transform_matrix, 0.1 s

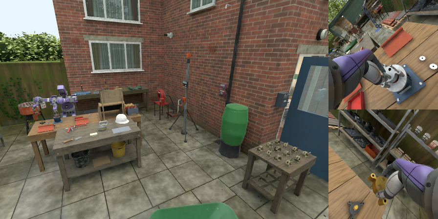R 489 -438 1038, 2 -5 -100, 32 -95 6, 43, tips 15 17 125, 24 76 126, 7 72 126, -10 43 56. L 496 -140 952, 0 9 -100, -100 5 0, 0, tips 15 -36 124, 16 -58 125, 6 -44 69, -10 -40 61. Base. Camera 4045 544 2097, -85 40 -34, 42 91 1
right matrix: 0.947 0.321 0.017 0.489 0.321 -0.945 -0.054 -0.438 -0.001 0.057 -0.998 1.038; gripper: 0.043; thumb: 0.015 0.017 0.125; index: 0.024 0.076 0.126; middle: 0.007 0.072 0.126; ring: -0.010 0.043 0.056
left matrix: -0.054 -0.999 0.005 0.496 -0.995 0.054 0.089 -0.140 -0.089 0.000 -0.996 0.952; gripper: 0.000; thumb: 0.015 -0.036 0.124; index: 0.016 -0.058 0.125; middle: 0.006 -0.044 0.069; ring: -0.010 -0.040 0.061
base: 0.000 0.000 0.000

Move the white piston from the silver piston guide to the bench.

right matrix: 0.948 0.319 0.016 0.489 0.320 -0.946 -0.053 -0.438 -0.002 0.055 -0.998 1.040; gripper: 0.028; thumb: 0.017 0.041 0.120; index: 0.023 0.065 0.124; middle: 0.006 0.060 0.122
left matrix: -0.053 -0.999 0.004 0.496 -0.995 0.053 0.088 -0.140 -0.088 0.000 -0.996 0.964; thumb: 0.016 -0.045 0.121; index: 0.017 -0.050 0.122; middle: 0.006 -0.044 0.067; ring: -0.010 -0.041 0.059
